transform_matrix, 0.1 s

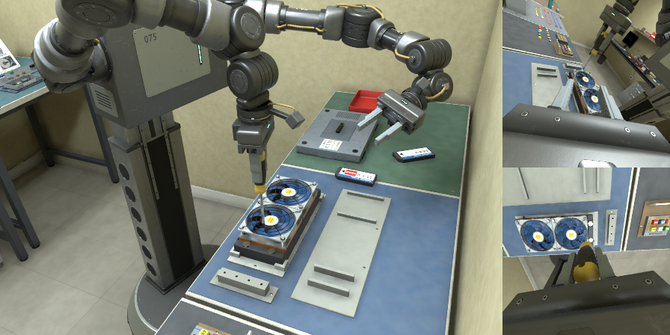R 504 -94 239, 1 0 -100, 48 -88 1, 33. L 595 191 236, -24 -93 -27, -95 16 28, 46. Base. Camera 1023 -608 717, -61 58 -54, 72 69 -7
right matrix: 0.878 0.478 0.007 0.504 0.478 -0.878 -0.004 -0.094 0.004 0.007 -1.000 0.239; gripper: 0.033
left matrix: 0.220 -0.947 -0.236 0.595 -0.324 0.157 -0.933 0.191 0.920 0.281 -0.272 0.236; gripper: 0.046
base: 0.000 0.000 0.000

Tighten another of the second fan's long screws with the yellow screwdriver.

right matrix: 0.512 0.859 0.005 0.519 0.859 -0.512 -0.001 -0.088 0.002 0.005 -1.000 0.240; gripper: 0.000
left matrix: 0.220 -0.947 -0.235 0.595 -0.324 0.157 -0.933 0.191 0.920 0.281 -0.272 0.236
